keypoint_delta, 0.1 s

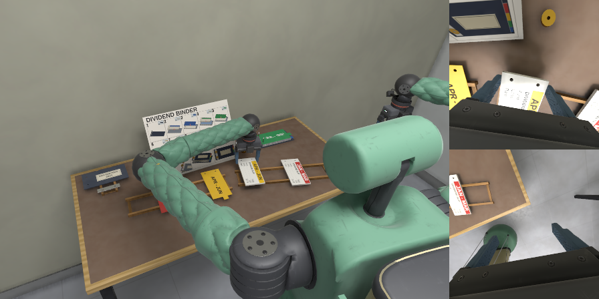R 698 708 1050, 0 100 0, 96 0 28, 110. L 128 943 1133, 0 100 0, 98 0 17, 90. Base. Camera 996, 1 61 79, 100 -2 0

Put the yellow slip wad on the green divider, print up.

R500500500 L512464520488500521512500479 B500500500
